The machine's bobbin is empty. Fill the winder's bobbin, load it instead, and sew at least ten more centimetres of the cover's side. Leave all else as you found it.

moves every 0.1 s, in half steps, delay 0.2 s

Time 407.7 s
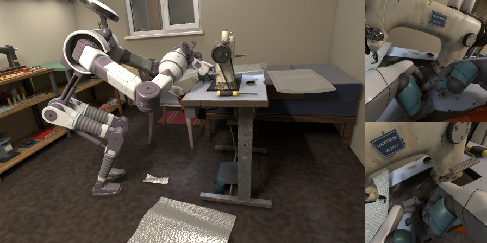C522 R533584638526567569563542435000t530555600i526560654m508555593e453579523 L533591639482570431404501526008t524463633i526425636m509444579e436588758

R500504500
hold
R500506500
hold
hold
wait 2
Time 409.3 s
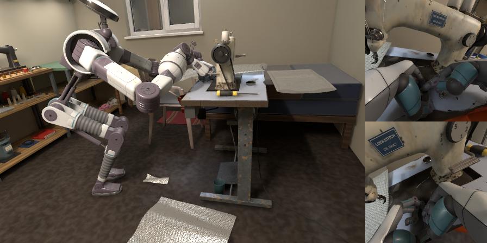C522 R533585638526567569564542435000t530554600i526559653m508555593e453579523 L533591639482570430404501526008t524463633i526425636m509444579e436588758

R498504501 Li501508496
R496504501
Ri499502501
Lt501491497i502509496
R498504501 Lt501489496i502510495
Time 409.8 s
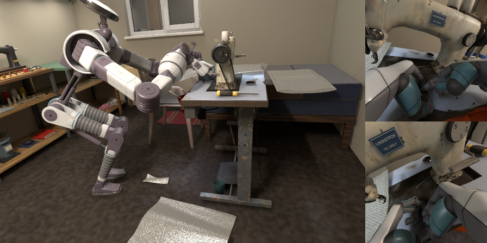C522 R532585638527567569564542435000t530554600i526559654m508555593e453579523 L533591638482570430404501526008t524463633i527425635m509444579e436588758

Ri499501500 Lt501487495i502511494
Ri499500500 Lt501486495i502512494
Ri499501500 Lt502483493i503514492
R495504503 Li503514493
hold
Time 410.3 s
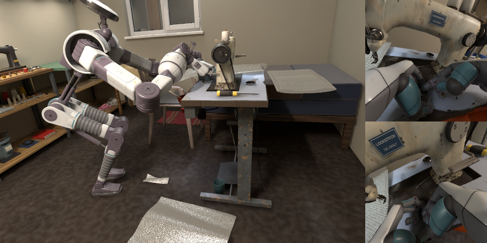C522 R532585638526567569564542435000t530554600i526559654m508555593e453579523 L533591638482570430404501526007t524463633i527426635m509444579e436589758

hold
Ri499502501
hold
Ri499501500
hold
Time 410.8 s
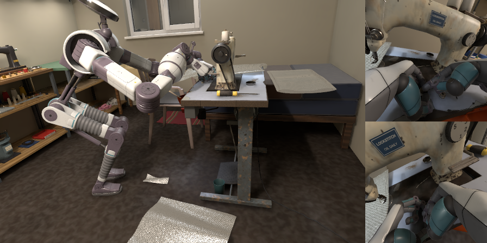C522 R532585638527567569563542435000t530555600i526561654m508555593e453579523 L533591638482570431404501526007t524463633i528426635m509444579e436589758

R496506501i500499500
R495506503
hold
hold
R495506503
R493506502
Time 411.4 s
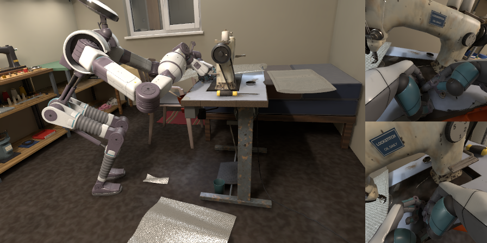C522 R532585639527567569563542435000t530555600i526560654m508555593e453579523 L533591638482570430404501526007t524463633i528426635m509444579e436589758

hold
hold
hold
R495504503i499499500e500494498
hold
R493506502
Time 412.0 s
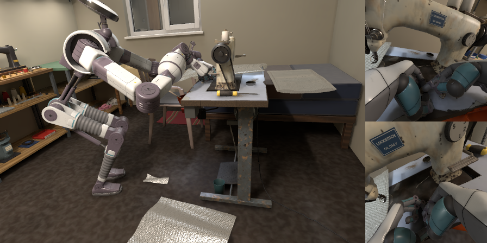C522 R532585639527567569563542435000t530555600i526560654m508555593e453579523 L533591638482570430404501526007t524463633i528427635m509444579e436589758

hold
Ri500498499
hold
hold
R495504503i499500500
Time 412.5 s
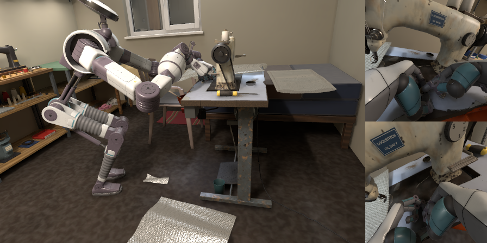C522 R531585639527567569563542435000t530554600i526560654m508555593e453579523 L533591638482570430404501526007t524463633i528427635m509444579e436588758

R493504504
Ri500499500
hold
Ri500496499
Lt503484494
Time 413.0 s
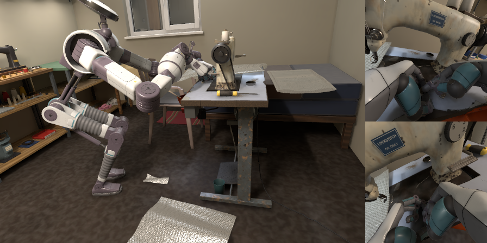C522 R531585639527567569563542435000t530555600i526562654m508555593e453579523 L533591638482570430404501526007t524463633i528427635m509444579e436588758

hold
Ri500496499
R493506502 L506502501
R491508504 L506502499
Ri500495498 L508504500
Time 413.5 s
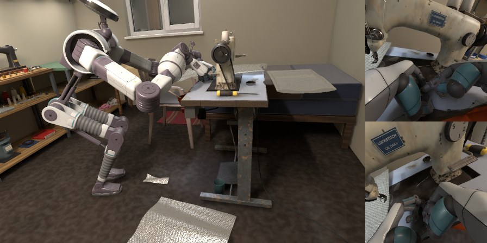C522 R531585639527567569563542435000t530555600i526561654m508555593e453579523 L533591638482570430404501526007t525463633i528427635m509444579e436588758

R491508504
hold
hold
R491506504
R490502506i501493498
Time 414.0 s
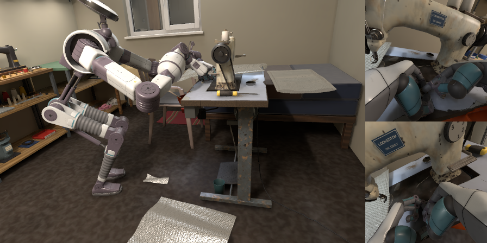C522 R531585639528567569564541435000t530555600i525562654m508555593e453579523 L533592638482570430404501526008t526464634i528428635m509444579e436589758

R491500504 Lt501482492i501511494
Ri501493498
Ri501491497
Ri501489496
Ri501489496
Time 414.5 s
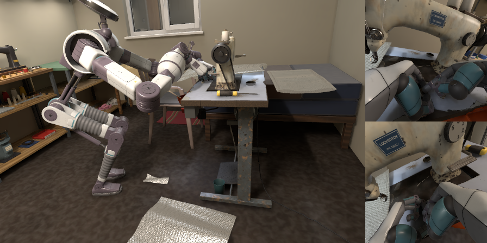C522 R530584639527567569564542435000t530555600i525564655m508555593e453579523 L533592638482570430404502526008t526464634i527428634m509444579e436589758

hold
R491498502i502489496
R491496502i502488496
hold
hold
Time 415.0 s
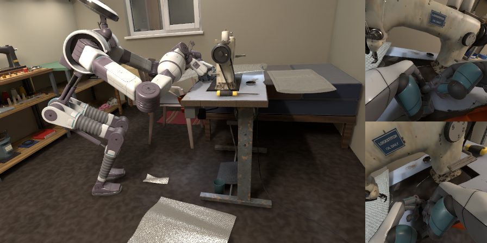C522 R531584639527567569563542435000t530555600i526562654m508555593e453579523 L533592638482570430404502526008t527464634i527428634m509444579e436589758

Ri502486495
hold
Ri502485494
R491494504
R491492504i503484494
Ri503484494
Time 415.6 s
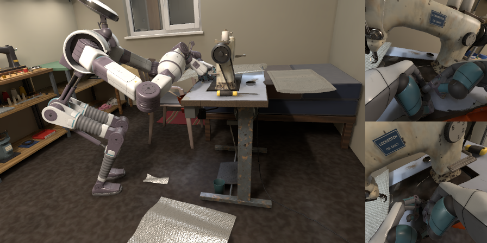C522 R531584639527567569563542435000t530555600i525564655m508555593e453579524 L533592638482570430403502526008t527464634i527428634m509444579e436589758

Ri503482493
Ri499499500 Lt500487495i502511495
Ri499501500 Lt499490497i502508497
Li501508497
Ri499501501 Lt499489496i501508497
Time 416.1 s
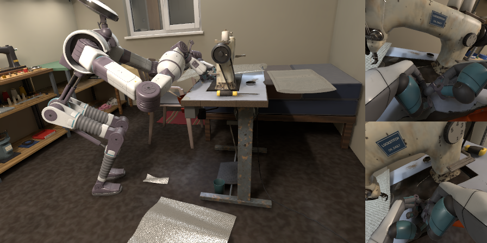C522 R529583640526567569563542435000t530554600i527553651m508555593e453578524 L534591638482570431404502526000t527453630i529437631m509443578e436588758

Ri499502501 Lt500488495i501509496
Ri499502501 Li502510495
R502504500i499502501 Lt500487494i500510495
Ri499503501 Li501511494
Ri499505502 Lt501485493i502512493
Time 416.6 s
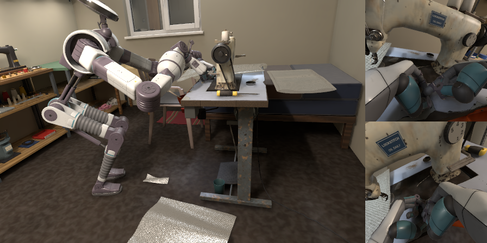C522 R529583640526567569563542435000t530554600i527556652m508555593e453578524 L534591638482570431404502526000t526452632i529438633m509443578e436588758

Ri498506502
Li502512493
R502498499i498506502 L500504500t501487494i502510494m500501502
R503488495 L500500500t500498497i500497498m500502505
R506480493i498506502 L498496500t499511500i498483501m500501508
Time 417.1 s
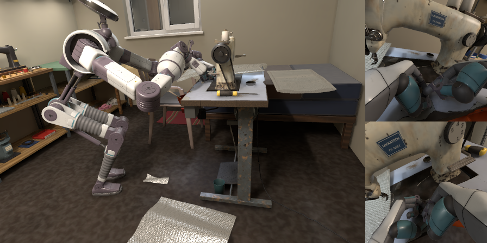C522 R529583640526567569564542435000t530554600i526558653m508555593e453578524 L534591638482570431404502526000t525452633i528438634m509444578e437588758

R512478493 L498490500t499515502i497479502m500501508
R515480495i499501500 L498488500t499515503m500500507
R516486500i500497499 L500484502t500508500i499493500m500500508
R514494503i501496499e509492504 L499488504t500503499
R511500507e507494504 L501492506
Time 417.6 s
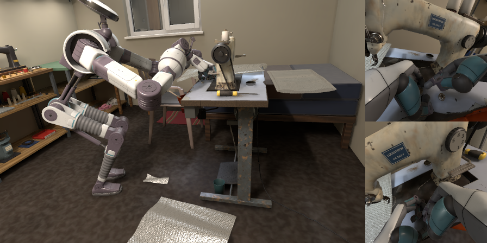C522 R532578639526567569563542435000t530555600i525563654m508555593e455576524 L533589638482570431404501526016t524468634i525416636m509445590e437587758

R508500508 L505498512
R506498510 L512500519
R502500509 L512502519
R500500508 L507502512
R501500504
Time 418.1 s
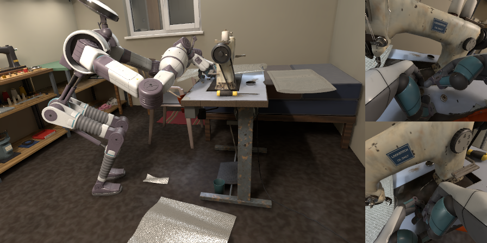C522 R534578641526567569563542435000t530555600i526561654m508555593e457576526 L535588642482570431404501526017t524468633i525416635m509445593e437587759

hold
hold
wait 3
R498500500
hold
hold
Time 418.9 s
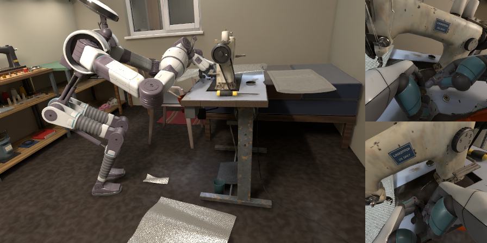C522 R534578641526567569563542435000t530555600i526561654m508555593e457576526 L535588642482570431404501526017t524468633i525416635m509445593e437587759

hold
L506508499500490500500
L511516498500482500500
L509516498500486500500
hold
hold
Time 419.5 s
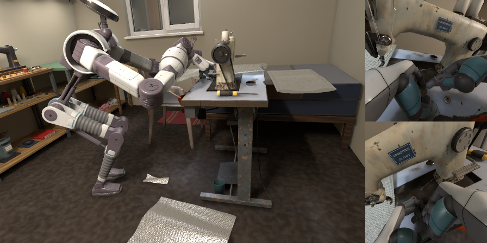C522 R534578641526567569563542435000t530555600i526561654m508555593e457576526 L537590642487569429402501519017t524468633i525416635m509445593e436588759

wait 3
L500504500500498500500
L500510502
L498514501
L498514500
L500500500t499500500
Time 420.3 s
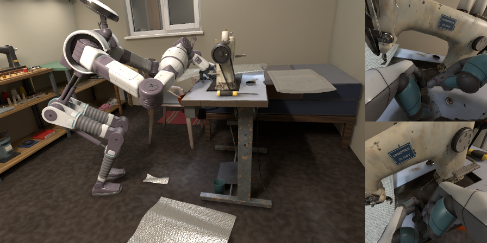C522 R534578641526567569563542435000t530555600i526561654m508555593e457576526 L537591642488570429402501518017t524468633i525416635m509445593e435589759

Lt499500501m500501500
hold
hold
hold
hold
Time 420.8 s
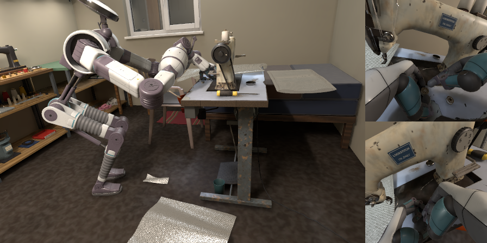C522 R534578641526567569563542435000t530555600i526561654m508555593e457576526 L537591642488570429402501518016t524468633i525416635m509446593e435589759

L500500498
hold
L499498498498502500500
hold
L500500500
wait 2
Lt500497500i500503501
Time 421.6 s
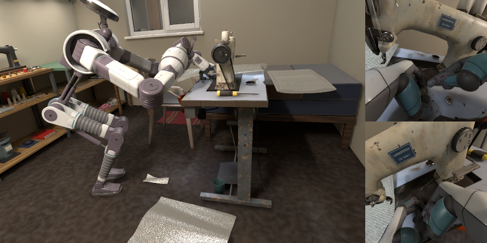C522 R534578641526567569563542435000t530555600i526561654m508555593e457576526 L537591642487569429402501519016t524468633i525416635m509446593e435589759

Lt500495500i501505501
Li501505500
Li501506500
hold
Lt500501499i500503499m500500499
Lt501494497i501507496m500500497
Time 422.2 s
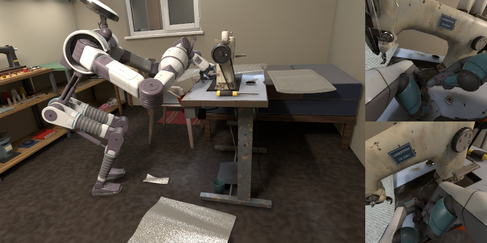C522 R534578641526567569563542435000t530555600i526561654m508555593e457576526 L537591642488569429402501518009t524463634i526422636m509446593e435589759

Lt501488494i502511493m500501496
Lt501489495m500500496
Lt501489496i502511496m500500496
Lt502491497i502510496m500500496
Lm500500496
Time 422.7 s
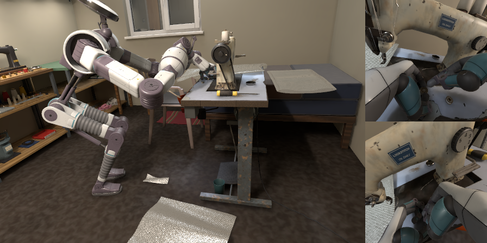C522 R534578641526567569563542435000t530555600i526561654m508555593e457576526 L537591642488569429402501518006t524462632i527424634m509446589e435589759

Lt501492498i501509496m500500496
Lt501493498i501508497m500500496
Lt501494498i501507497m500500496
Lm500499497
Lt501495498i501506497m500499498
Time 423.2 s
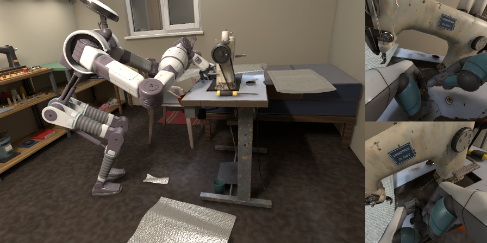C522 R534578641526567569563542435000t530555600i526561654m508555593e457576526 L537591642488569429402501518007t524462633i526424635m509446581e435589759

Lm500498498
Lt501496499
Li501505498
Lt501495499
hold
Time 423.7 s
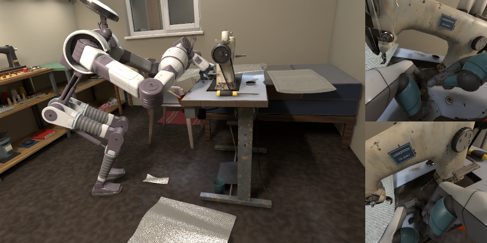C522 R534578641526567569563542435000t530555600i526561654m508555593e457576526 L537591642488569429402501518008t524463633i527424635m509444578e435589759

L496500499
L490500498
L488500497
L488498497t501495498
L492498498
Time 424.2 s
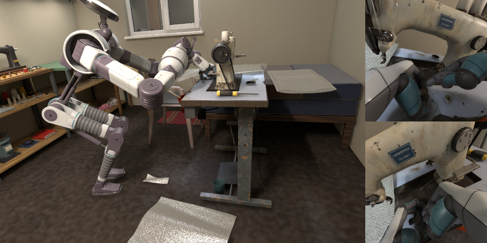C522 R534578641526567569563542435000t530555600i526561654m508555593e457576526 L536591641488569429402501518009t524463633i527424635m509444578e434589759

hold
hold
hold
R500518500 L500502500
R500536500
R500538500 L500504500
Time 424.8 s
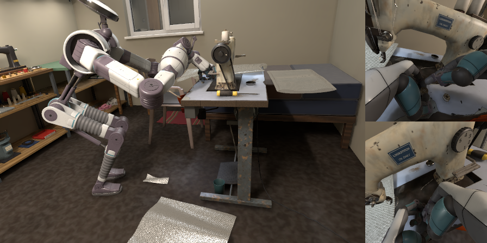C522 R534580641526567569563542435000t530555600i526561654m508555593e457576526 L535591641488569429402501518008t524463633i527424635m509444578e434590760

R500524500 L500504500
R498512500
R498508500
R500506500 Lt501494499i501506498
R502506500
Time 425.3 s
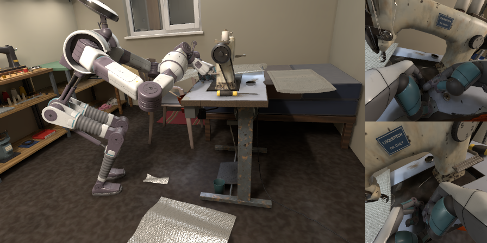C522 R534585641526567569563542435000t530555600i526561654m508555593e455579526 L535591641488569429402501518008t525463633i527424635m509444578e434590760

hold
R500502500
Lt500496498
hold
Ri499500500 Lt500496499i501505498
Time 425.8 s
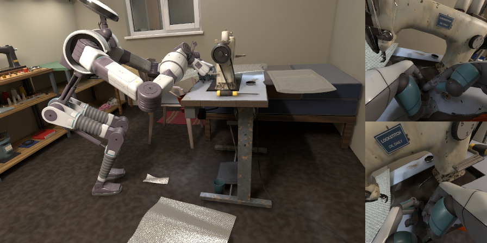C522 R534585641526567569563542435000t530555600i526560654m508555593e454579526 L535591641488569429402501518008t525463633i527424635m509444578e434590760

hold
R498502501 L502502500
R498504501
hold
hold
R498504501
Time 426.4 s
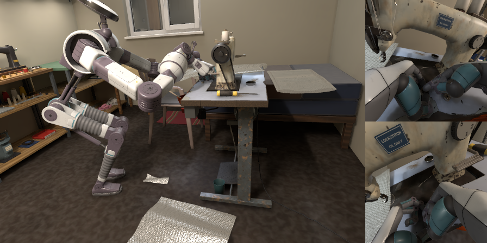C522 R534585641526567569563542435000t530555600i526560654m508555593e454580526 L535591641488569429402501518009t525463633i527424635m509444578e434590760

R496504501
hold
R498504501
hold
Ri500499500
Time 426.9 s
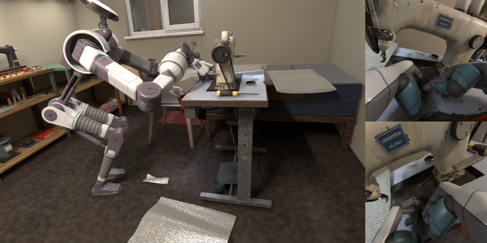C522 R533585641527567569564542435000t530555600i526560654m508555593e454580526 L535591641488569429402501518009t525463633i527424635m509444578e434590760

hold
R498504501i500498499 Lt500496499i500504498
R495504503 L504502499
hold
Ri499500500
Ri499500500
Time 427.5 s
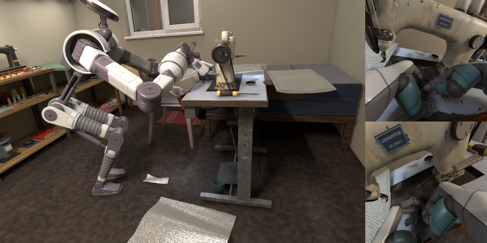C522 R533585641527567569563542435000t530555600i526561654m508555593e454580526 L535591641488569429402501519009t525464633i527425635m509444578e434590760

hold
Ri500499500
R498504501 Lt500493498i501505498m500500501
R496504501i500496499 L504502499t501489496i502508496
R496502501 Lt501487495i502510495
L506502499
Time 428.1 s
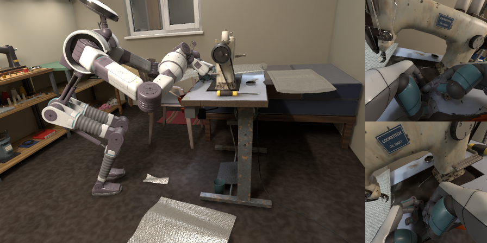C522 R533585641527567569564542435000t530555600i526561654m508555593e454580526 L535591641488569429402501518009t525464633i527426635m509444579e434590760

R495504503 Lt500488496i501508496
Ri501495498
Ri501494498 Lm500500499
hold
hold
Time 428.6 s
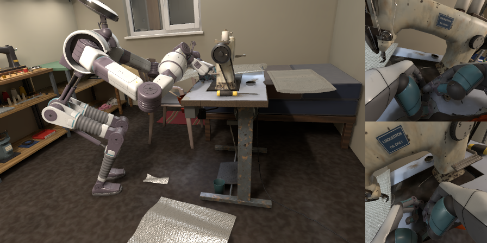C522 R533585641527567569563542435000t530555600i526562654m508555593e454580526 L535591641488569429402501518009t525464633i527426635m509444579e434590759

R493504502i501493497 L506502499
hold
hold
Ri501487496
hold
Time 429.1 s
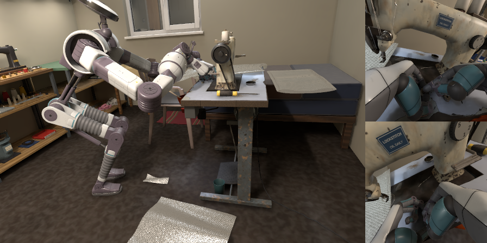C522 R533585641527567569563541435000t530555600i526563655m508555593e454580526 L535591641488569429402501518009t525464633i527426634m509444578e434590759

Ri502487495
Ri501491497 L508502500
R491504504i501490496 L509502498
R488504505 L511502498
Ri502489495e500494498
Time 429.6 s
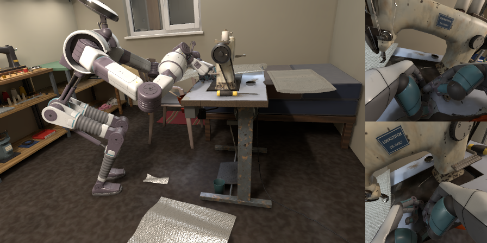C522 R533585641527567569563541435000t530555600i525563655m508555593e454580526 L535591641488569429402502518009t525465634i527427634m509444578e434590759

Ri502486495
hold
Ri502485494
hold
R491502504i503485494
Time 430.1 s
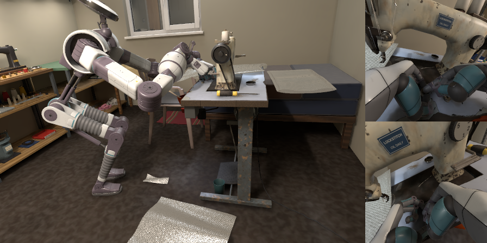C522 R532584642528567569564541435000t530555600i525563655m508555593e454579526 L535591641488569429402502518009t525465634i527427634m509444578e434590759

R490496506i502486494
R488494505i502485494
Ri503483493
Ri503481492
Ri503480492
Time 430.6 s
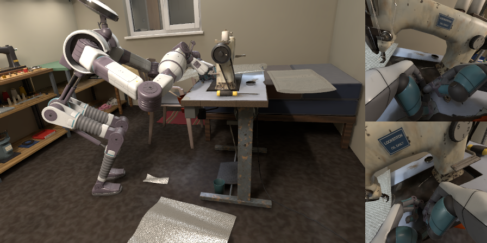C522 R532584642527567569563541435000t530555600i525566655m508555593e455579526 L535591641488569429402502518009t525465634i527427634m509444578e434590759

hold
R491498504
R491494504
R488492505
hold
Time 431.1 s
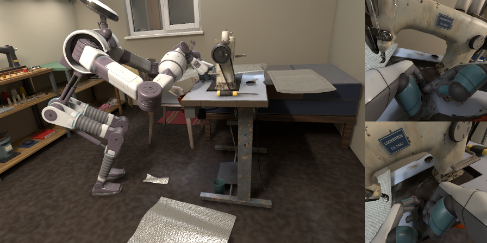C522 R532584642527567569563541435000t530555600i525567655m508555593e455579526 L535591641488569429402502518009t525466634i527427634m509444578e434590759

hold
R491494504i504479492
hold
hold
R491490504i502479492
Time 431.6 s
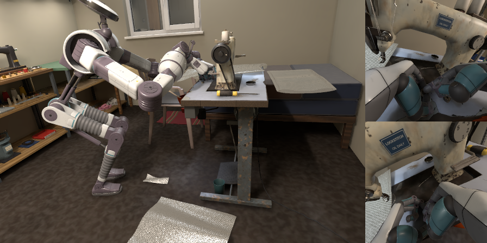C522 R532583642527567569563541435000t530555600i526568656m508555593e455579526 L536591641488569429402502518009t525466634i527427634m509444578e434590759

R491488504i501480492 L507506498
R491488504i502479492
hold
hold
R490490506
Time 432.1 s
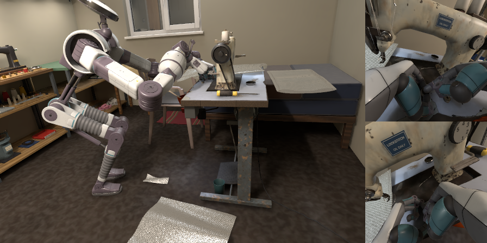C522 R531583642527567569563541435000t530555600i524569656m508555593e455578526 L535591641488569429402502518010t525466635i527428633m509444578e434590759

R488488505
R488488505 L510504500
hold
R491492504
hold
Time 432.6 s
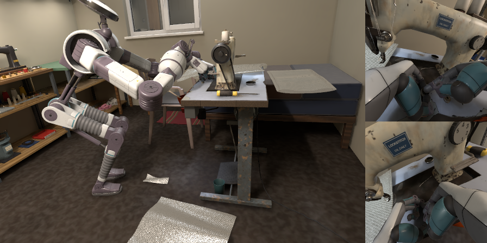C522 R531582642527567569563541435000t530555600i524571657m508555593e456578527 L536591641488569429402502518010t525467635i527429632m509444578e434590759

hold
R489490504
R488488505
R488488505
Ri501496499 Lt500488495i502509496
Ri499504502 L502504499
